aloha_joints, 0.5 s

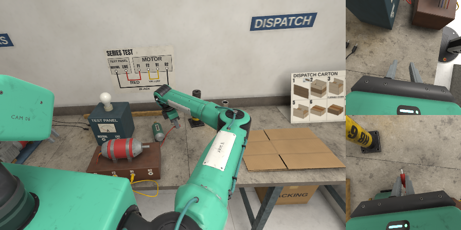R joints 89 21 -91 76 -105 95 -63, 711 -134 122, 12 -23 -96, -89 -45 0, 12. L joints 67 82 -67 102 109 -79 -61, 516 458 145, 8 -41 -91, -98 -20 0, 34. Torso joints 549. Base. Camera -31 -287 720, 80 18 -57, 18 -98 -6
[1.175, 1.439, -1.168, 1.780, 1.903, -1.372, -1.069, 0.31, 1.545, 0.371, -1.595, 1.321, -1.826, 1.650, -1.092, 0.10, 0.549, 0.000, 0.000, 0.000]

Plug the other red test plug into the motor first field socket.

[1.176, 1.438, -1.168, 1.780, 1.902, -1.372, -1.069, 0.31, 1.604, 0.302, -1.564, 1.439, -1.778, 1.713, -1.097, 0.00, 0.549, 0.000, 0.000, 0.000]
